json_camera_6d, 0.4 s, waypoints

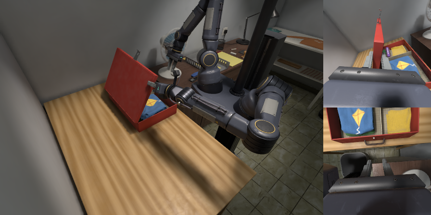R 62 -270 1231, -29 84 46, -61 -53 59, 32. L -48 -121 895, -68 -35 65, 68 2 73, 23. Base. Camera 802, 2 -75 -66
{"right": {"position": [0.062, -0.270, 1.231], "rotation": [-0.739, 0.105, -0.665, -0.608, -0.530, 0.592], "gripper": 0.032}, "left": {"position": [-0.048, -0.121, 0.895], "rotation": [0.267, -0.938, -0.221, 0.685, 0.023, 0.729], "gripper": 0.023}, "base": [0.000, 0.000, 0.000]}

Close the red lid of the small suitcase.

{"right": {"position": [0.061, -0.270, 1.231], "rotation": [-0.739, 0.105, -0.665, -0.608, -0.530, 0.592], "gripper": 0.032}, "left": {"position": [-0.036, -0.120, 0.909], "rotation": [0.315, -0.935, -0.165, 0.656, 0.089, 0.749], "gripper": 0.022}, "base": [0.000, 0.000, 0.000]}
